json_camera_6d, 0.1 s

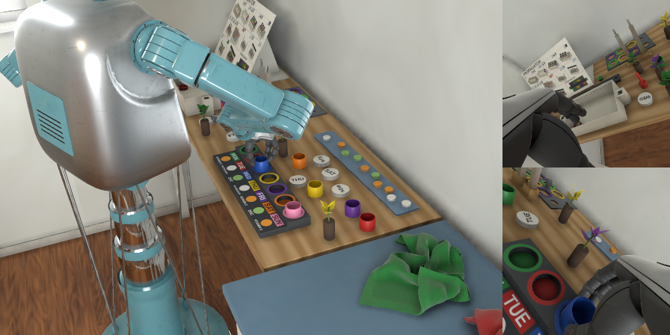R 27 -24 1817, 0 80 60, 82 -34 45, 35, tips 15 21 124, 21 70 125, 4 72 125. L -403 -366 2022, 8 85 52, -72 41 -56, 96, tips 15 12 123, 21 -106 124, 4 -106 125. Base. Camera 983, -8 -85 -52
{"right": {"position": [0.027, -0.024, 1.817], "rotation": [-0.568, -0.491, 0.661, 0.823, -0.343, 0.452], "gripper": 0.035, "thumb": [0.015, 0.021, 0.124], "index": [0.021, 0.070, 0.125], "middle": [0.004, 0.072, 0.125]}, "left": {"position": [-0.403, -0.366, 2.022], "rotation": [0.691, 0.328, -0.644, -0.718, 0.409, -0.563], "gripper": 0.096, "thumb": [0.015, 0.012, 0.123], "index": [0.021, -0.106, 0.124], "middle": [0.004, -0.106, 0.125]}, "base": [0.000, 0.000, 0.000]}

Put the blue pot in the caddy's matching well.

{"right": {"position": [0.028, -0.019, 1.821], "rotation": [-0.567, -0.491, 0.662, 0.824, -0.342, 0.452], "gripper": 0.020, "thumb": [0.016, 0.028, 0.123], "index": [0.021, 0.066, 0.125], "middle": [0.004, 0.069, 0.124]}, "left": {"position": [-0.403, -0.366, 2.022], "rotation": [0.691, 0.328, -0.644, -0.718, 0.409, -0.563], "gripper": 0.096, "thumb": [0.015, 0.012, 0.123], "index": [0.021, -0.106, 0.124], "middle": [0.004, -0.106, 0.125]}, "base": [0.000, 0.000, 0.000]}
